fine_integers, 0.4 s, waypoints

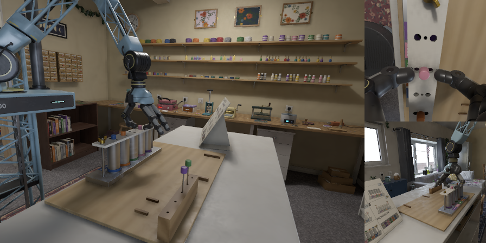R 529 274 155, 3 4 -100, 100 9 3, 31, tips 0 -30 157, 30 115 165, 0 25 160, -30 115 165. Base. Camera 1042 -390 369, -42 88 -21, 90 44 5
52857,27364,15546,-21121,-23135,-791,3136,0,-2969,15715,3034,11547,16454,0,2497,16007,-3034,11548,16464,0,0,0

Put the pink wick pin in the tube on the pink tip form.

54632,26289,17524,-21125,-23140,-799,3316,0,-3028,15868,3034,12461,15700,0,2515,15999,-3034,12348,15764,-1,2,4
